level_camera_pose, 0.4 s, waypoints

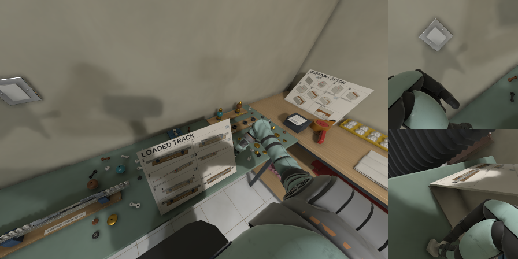R 259 618 434, -14 98 16, -79 -1 -61, 0, tips 13 32 104, 15 42 105, 5 37 56. L -442 220 127, 0 100 0, 60 0 -80, 14, tips 13 -21 104, 13 -58 105, 6 -37 62. Base. Head -30 41. Camera 646, 3 70 71, 100 -4 0
R565654359486598516421499439000t500500500i500500500m500500500 L390555282500600500560500420014t500500500i500500500m500500500 B500500500 E500500

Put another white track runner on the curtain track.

R565643359t501507498i501494498m500501497 L390555282500600501560500420014i500501500m500500499
